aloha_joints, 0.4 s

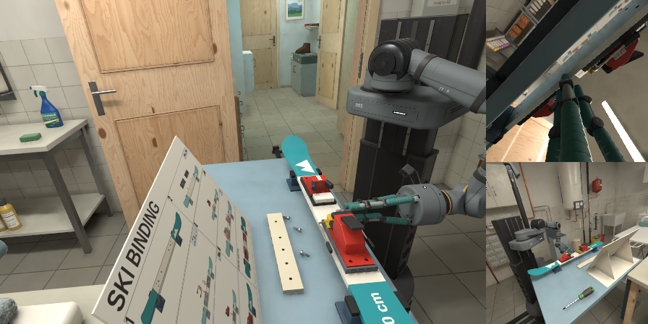R joints -33 -56 99 97 -90 99 -16, 448 174 51, 85 -53 1, 53 85 0, 20. Torso joints 844. Base. Camera 960 476 471, -49 -75 -45, -81 58 -7
[-0.576, -0.971, 1.728, 1.697, -1.576, 1.723, -0.282, 0.15, 0.844, 0.000, 0.000, 0.000]

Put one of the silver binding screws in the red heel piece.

[-0.555, -0.979, 1.715, 1.722, -1.587, 1.708, -0.267, 0.13, 0.844, 0.000, 0.000, 0.000]
